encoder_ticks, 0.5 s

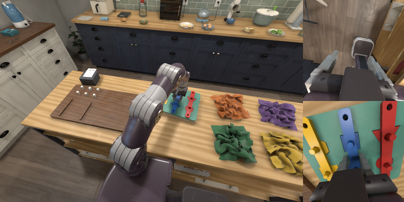R joints 110 48 21 63 2 44 -12, -111 -679 60, 0 -7 -100, -99 16 -1, 37. L joints 10 -2 18 128 0 36 -10, 315 231 187, 0 0 -100, 0 -100 0, 94. Torso joints 722. Base. Head -78 51. Camera -45 -77 752, 13 -61 -78, -98 -21 0
3297,2589,2289,2765,2067,2552,1917,37,2158,2028,2249,3503,2049,2461,1937,94,722,0,0,2048,1160,2632

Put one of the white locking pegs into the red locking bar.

3207,2438,2324,2887,2067,2522,1935,37,2158,2028,2248,3503,2049,2461,1938,94,722,0,0,2048,1160,2632
